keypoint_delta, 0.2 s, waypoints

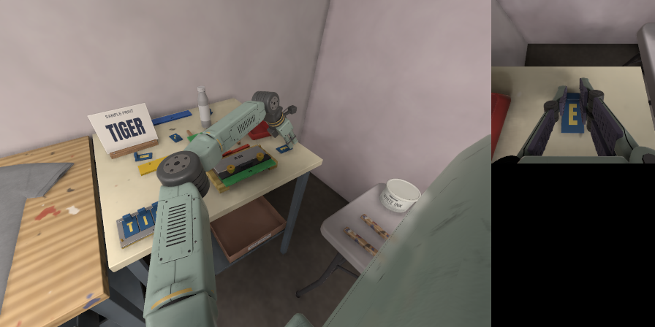R 183 481 692, 49 82 30, 53 0 -85, 19. Camera 516, 0 66 75, 100 0 0

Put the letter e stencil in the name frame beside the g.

R499490499508499485490500515
